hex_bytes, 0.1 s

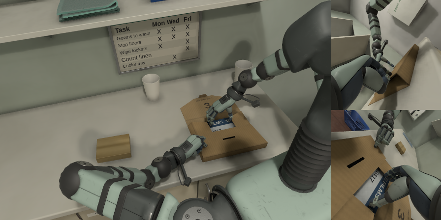R 180 695 682, 0 100 -1, -97 0 -23, 69, tips 13 -5 104, 17 77 105, 4 77 105, -10 78 102. L 102 702 560, 58 65 49, -51 76 -41, 0, tips 18 -37 67, 14 -41 105, 5 -36 62, -8 -33 55. Base. Camera 737, -4 67 74, 100 7 0

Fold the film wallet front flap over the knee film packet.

8008008008008008003868018257FC800800800800800800800800800800800800800800800FFF80080080080C809801800800800800800800800800800
